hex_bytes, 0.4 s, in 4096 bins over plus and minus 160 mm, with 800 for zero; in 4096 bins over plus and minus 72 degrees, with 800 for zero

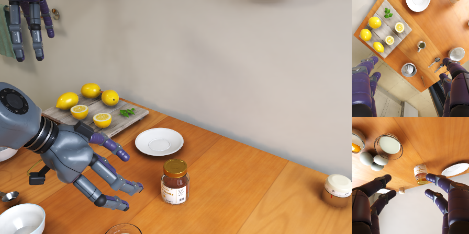R -109 461 538, 61 73 29, -37 -6 93, 83, tips 22 -55 177, 22 47 176, -22 47 176, -22 -47 176. L -359 286 862, 0 100 0, 16 0 -99, 151, tips 22 88 176, 22 -88 176, -22 -88 176, -22 88 176. Camera 620, 0 51 86, 100 0 0

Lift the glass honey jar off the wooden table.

829A0EB187E56987A467A80081F7FB8008037FD8008037FD8007FD7FD800800800800800800000800800800800800800800800800800800800
